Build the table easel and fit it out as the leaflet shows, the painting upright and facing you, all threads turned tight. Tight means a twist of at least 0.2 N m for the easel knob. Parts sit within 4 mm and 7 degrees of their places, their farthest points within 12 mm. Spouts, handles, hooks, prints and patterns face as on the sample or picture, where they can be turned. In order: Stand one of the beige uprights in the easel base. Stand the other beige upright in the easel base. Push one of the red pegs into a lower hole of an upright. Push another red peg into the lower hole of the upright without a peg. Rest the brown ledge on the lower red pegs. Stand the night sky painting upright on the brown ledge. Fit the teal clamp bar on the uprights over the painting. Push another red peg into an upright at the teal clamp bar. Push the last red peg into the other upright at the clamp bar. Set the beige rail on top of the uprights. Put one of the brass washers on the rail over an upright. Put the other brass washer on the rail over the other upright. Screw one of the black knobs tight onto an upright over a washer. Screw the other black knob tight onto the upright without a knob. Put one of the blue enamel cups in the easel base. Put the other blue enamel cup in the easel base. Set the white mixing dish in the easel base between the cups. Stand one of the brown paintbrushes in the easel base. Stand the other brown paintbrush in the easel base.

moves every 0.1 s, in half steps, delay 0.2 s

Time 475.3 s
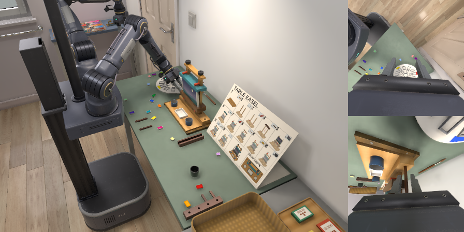C539 R507711575559570459557501582024e452607556 L416651646501600500534500594054e337591638

R498496498
R490486504
R480474512502500500539
R469462521502498500500
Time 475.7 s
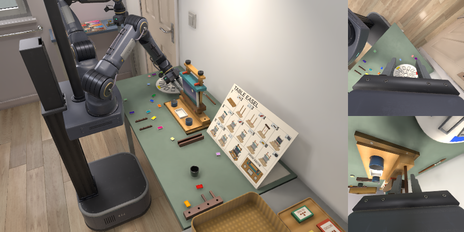C539 R507711575559570459557501582024e452607556 L416651646501600500534500594054e337591638

R466456526502492498500
R476468526505476495500
R490486528511458490500
R497500533512446490500
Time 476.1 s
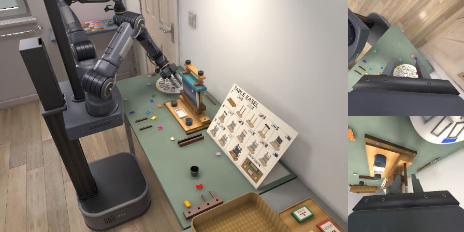C539 R501703580561570463553499585044e447600554 L416651646501600500534500594054e337591638

R497504541511440490500
R495506545509438490500
R494508548507436491500
R491508546503438491500
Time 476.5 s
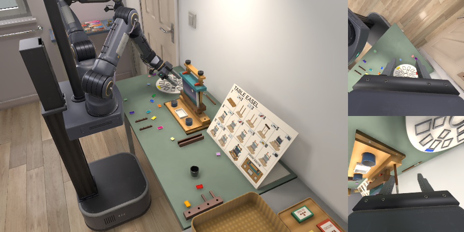C539 R501703587574567491521490597063e442596554 L416651646501600500534500594054e337591638

R489510544499438494500
R487510545497436494500
R489508544495436493500
R487508545490436491500
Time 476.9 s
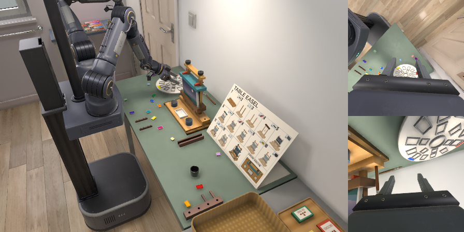C539 R499705597573563527475488596063e440596554 L415651646501600500534500594054e337591638

R485510545487436492500
R485510543485436492500
R486510539481438493500
R486510537476440492500
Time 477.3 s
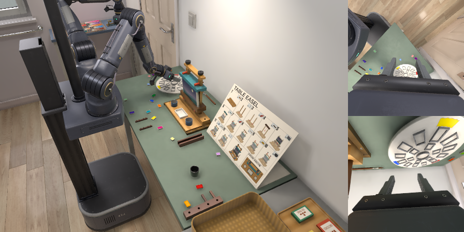C539 R496708607557563553434496575063e451598549 L416651646501600500534500594054e337591638

R486510537472444492500
R486512535468444491500
R487514533466446491500
R488514528462450490500
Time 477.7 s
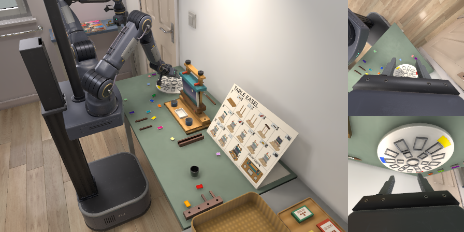C539 R493711616532572561407512534063e460600544 L416651646501600500534500594054e337591638

R488514526460452489500
R493514519458456489500
R504512510455458487500
R526510486451462486500
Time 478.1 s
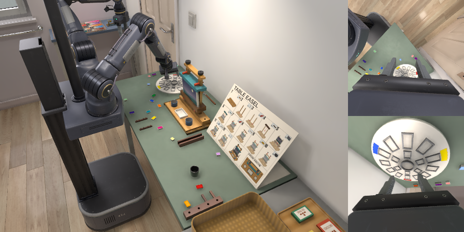C539 R490714622518586548403524493063e461605547 L416651646501600500534500594054e337591638

R550506457449464484500
R576502431449468484500
R591500414448474482500
R598500407446478479500
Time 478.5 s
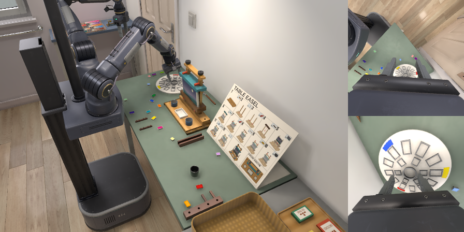C539 R496716620518596523412525461063e461610551 L416651646501600500534500594054e337591638

R600496406443480477500
R602494404441484477500
R598494407443488475500
R591492414447490474500
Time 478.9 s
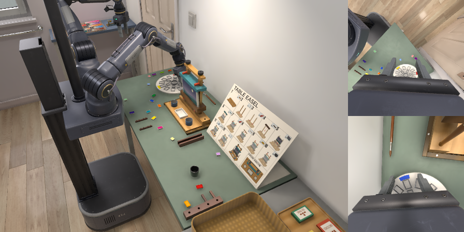C539 R517716601531595488424517437063e463617554 L416651646501600500534500594054e337591638

R578492430456494477500
R553494451471496483500
R529496469482498489500
R515496483
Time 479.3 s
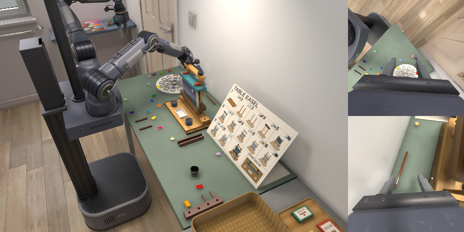C539 R537715584547578458431503428063e464629558 L416651646501600500534500594054e337591638

R507498491495500497500
R503498493
hold
hold
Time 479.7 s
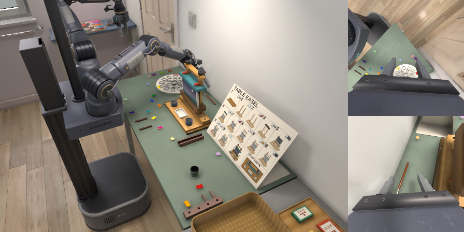C539 R541714580552571452432500427063e464633559 L416651646501600500534500594054e337591638

hold
R503510495
R507524491
R508538487
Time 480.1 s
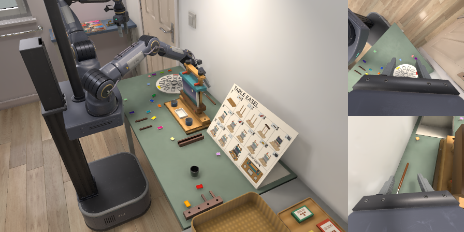C539 R542715580552570452432500427063e464634559 L416651646501600500534500594054e337591638

R510546486502498500500
R512548486
R510540488
R505528493
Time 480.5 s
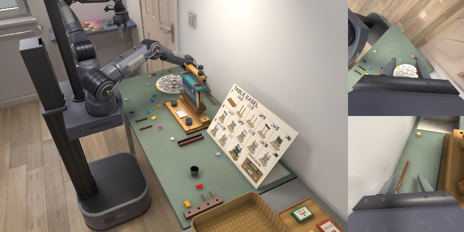C539 R544723578552571452432500426063e466638559 L416651646501600500534500594054e337591638

R503518493500500500500
R501508496
hold
hold
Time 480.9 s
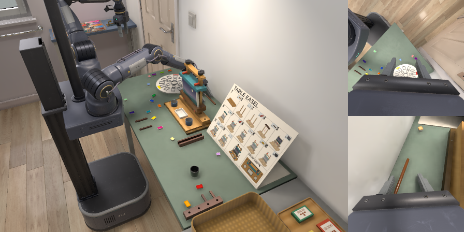C539 R545729576552571452432500426063e468645558 L416651646501600500534500594054e337591638

R498498498500500500460
R498498498500500500460
R500498498500500500460
hold
R499500496500500500460
R497500496500500500460
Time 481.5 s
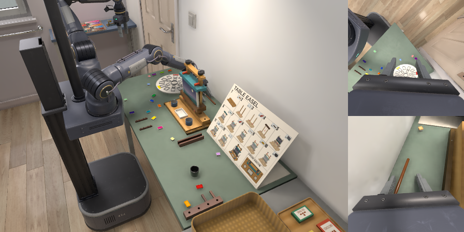C539 R545729577552571452432500426050e468645558 L416651646501600500534500594054e337591638

R497498496500500500471
hold
hold
hold
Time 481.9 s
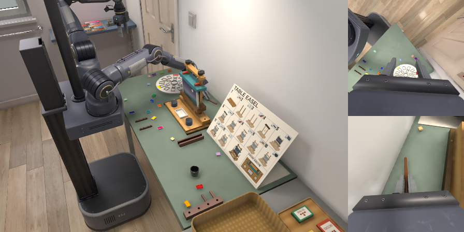C539 R545729576552571452432500426009e468645558 L416651646501600500534500594054e337591638

hold
hold
R491486493
R482472491502500500500
R478452489504502501500
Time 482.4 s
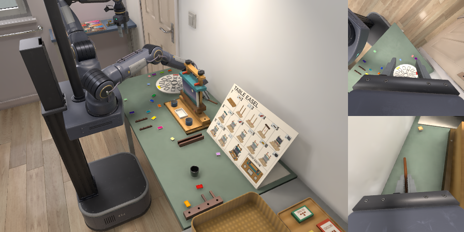C539 R545729576552571452432500426008e468645558 L416651646501600500534500594054e337591638

R478438489507504505500
R485416492510508511500
R491398495514512514500
R494382499519514517500
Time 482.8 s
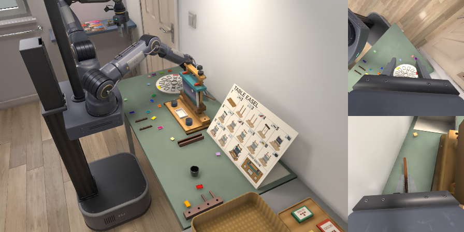C539 R541718575550573454431501427008e466632558 L416651646501600500534500594054e337591638

R494378499521516517500
R494376499521516517500
R495376497523516518500
R498378486530520519500
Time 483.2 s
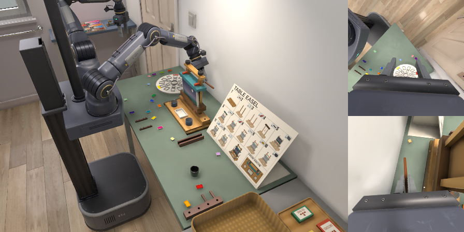C539 R540694575536584460424502435008e467615548 L416651646501600500534500594054e337591638

R501390471536524520500
R506420452542526521500
R511448435548528520500
R517482422552528518500
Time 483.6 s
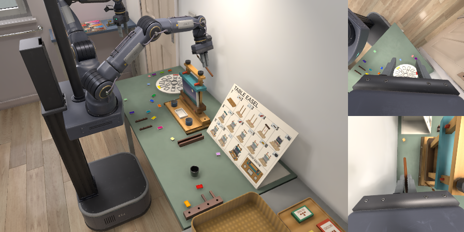C539 R540668570515597481413504451008e471601531 L416651646501600500534500594054e337591638

R520502414553528515500
R523516407553528513500
R525522405553528513500
R523528405553528513500
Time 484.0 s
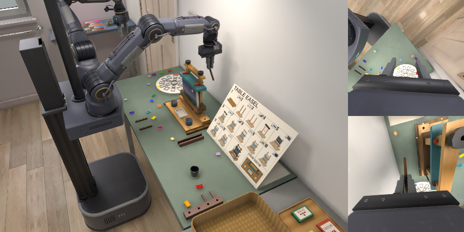C539 R544667553503599517404508472008e475595506 L416651646501600500534500594054e337591638

R519528406553528511500e507514395
R510536401553528511500
R494544406548526510500
R468560418538520508500
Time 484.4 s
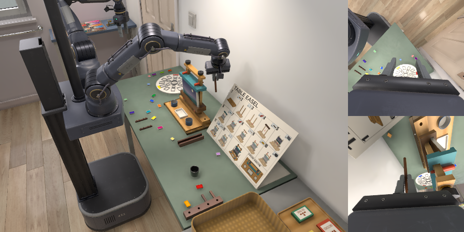C539 R549674533501585553400505495008e476597482 L416651646501600500534500594054e337591638

R447566436527514504500
R440564455514508502500
R444560471506504501500
R463556484502502502500
